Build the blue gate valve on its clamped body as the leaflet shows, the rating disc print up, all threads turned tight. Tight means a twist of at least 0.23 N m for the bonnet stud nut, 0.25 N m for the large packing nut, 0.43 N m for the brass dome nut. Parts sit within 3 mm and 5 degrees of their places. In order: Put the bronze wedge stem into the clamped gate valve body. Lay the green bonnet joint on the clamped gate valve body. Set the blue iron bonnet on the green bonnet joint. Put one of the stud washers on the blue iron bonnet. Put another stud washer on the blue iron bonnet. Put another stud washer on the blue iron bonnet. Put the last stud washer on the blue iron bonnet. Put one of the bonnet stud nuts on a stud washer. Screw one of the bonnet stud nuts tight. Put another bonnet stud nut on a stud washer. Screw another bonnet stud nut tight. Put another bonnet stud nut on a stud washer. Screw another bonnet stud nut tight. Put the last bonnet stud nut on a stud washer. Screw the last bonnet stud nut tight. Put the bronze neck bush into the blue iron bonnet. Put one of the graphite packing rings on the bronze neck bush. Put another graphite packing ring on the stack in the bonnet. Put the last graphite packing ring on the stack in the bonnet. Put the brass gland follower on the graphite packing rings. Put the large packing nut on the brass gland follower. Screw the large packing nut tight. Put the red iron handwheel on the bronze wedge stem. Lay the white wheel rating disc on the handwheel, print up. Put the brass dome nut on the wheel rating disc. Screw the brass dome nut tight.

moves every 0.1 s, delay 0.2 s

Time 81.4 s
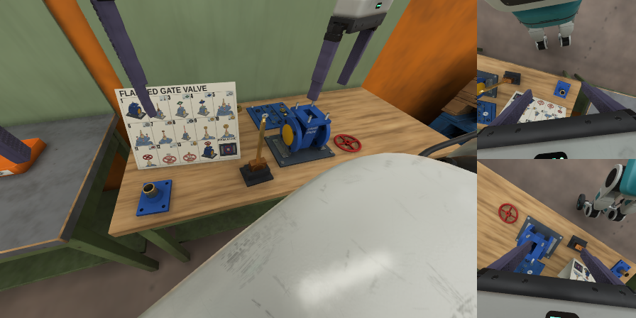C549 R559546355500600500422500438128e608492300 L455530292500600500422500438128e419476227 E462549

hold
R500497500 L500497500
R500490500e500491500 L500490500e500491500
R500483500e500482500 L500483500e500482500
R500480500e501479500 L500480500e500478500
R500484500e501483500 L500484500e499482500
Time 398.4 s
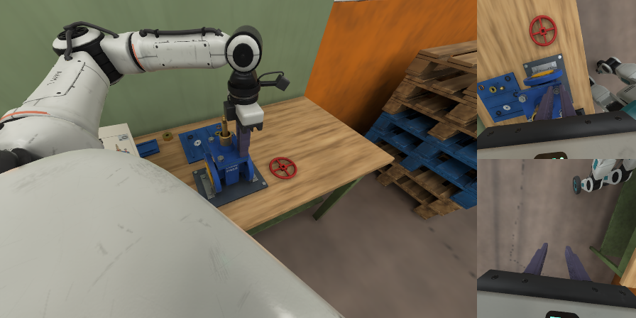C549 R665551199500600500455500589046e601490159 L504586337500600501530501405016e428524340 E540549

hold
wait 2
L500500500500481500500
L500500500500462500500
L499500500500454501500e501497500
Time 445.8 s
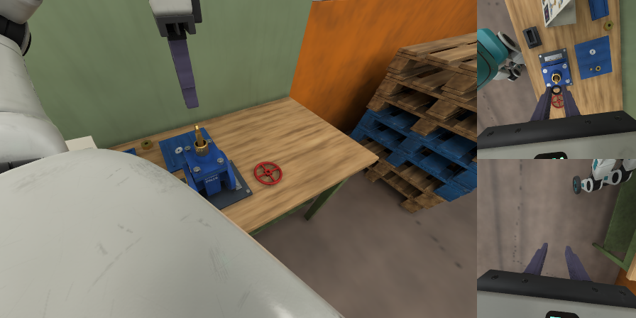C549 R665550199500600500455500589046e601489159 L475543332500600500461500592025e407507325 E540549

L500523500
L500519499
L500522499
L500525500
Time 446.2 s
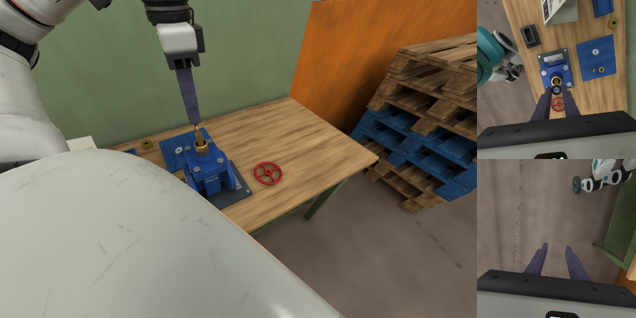C549 R665550199500600500455500589046e601489159 L474553332500600500461500592025e405513325 E540549

L500520500
L500514500
L500518500
L500525500
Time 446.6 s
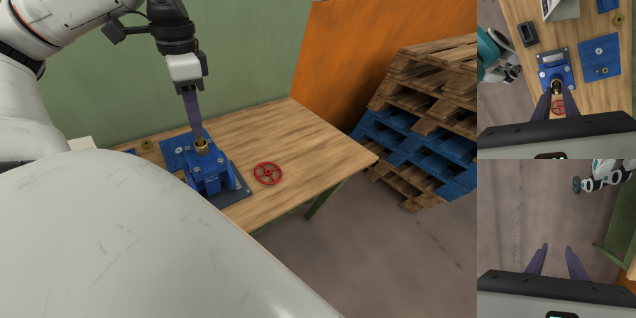C549 R665550199500600500455500589046e601489159 L474563332500600500461500592025e403517325 E540549

L500521500
L500511500
hold
hold
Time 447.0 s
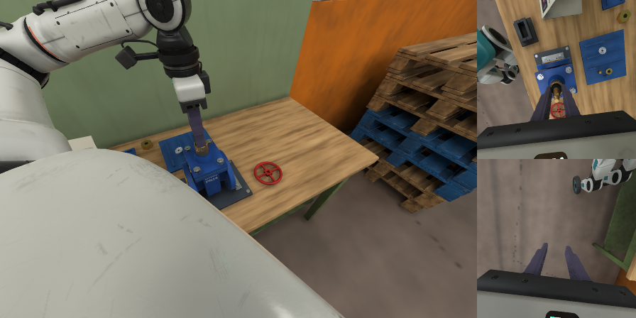C549 R665550199500600500455500589046e601489159 L474571332500600500461500592025e402521325 E540549

hold
hold
L500500500500500500513
hold
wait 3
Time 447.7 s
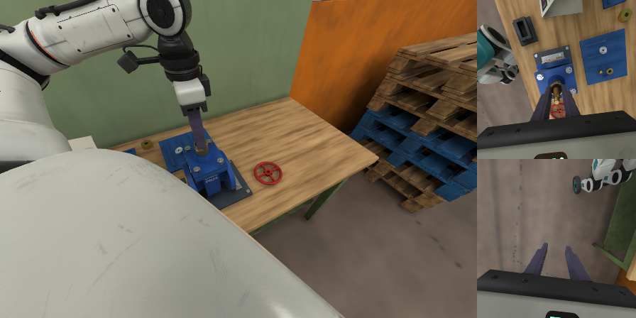C549 R665550199500600500455500589046e601489159 L474572332500600500461500592029e401522325 E540549

hold
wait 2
L500490500
L500479500e501488499
L500466500e504483500
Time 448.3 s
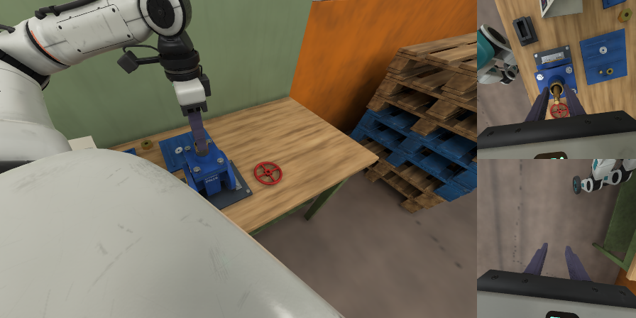C549 R665550199500600500455500589046e601489159 L474572332500600500461500592038e401522325 E540549

L499458503e507482501
L496462515e506486501
L491472528e503492500
L488494538
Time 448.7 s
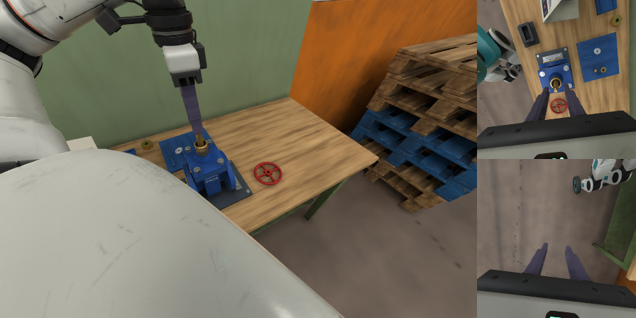C549 R665550199500600500455500589046e601489159 L474557333500600500461500592038e403516325 E540549

L486517543500500500503
L486531542
L487537539501500501504
L490541535
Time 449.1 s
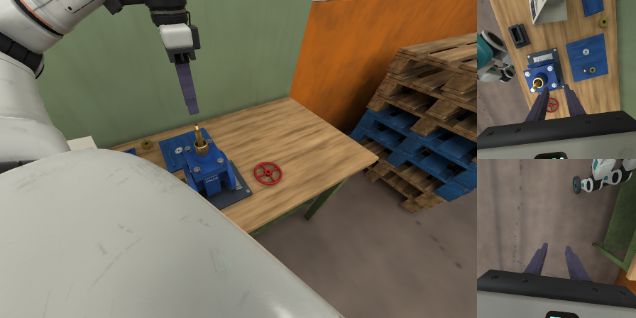C549 R665550199500600500455500589046e601489159 L469557350501600499461501592038e403516325 E540549

L490544532
L490546531
L490546532
L490543533
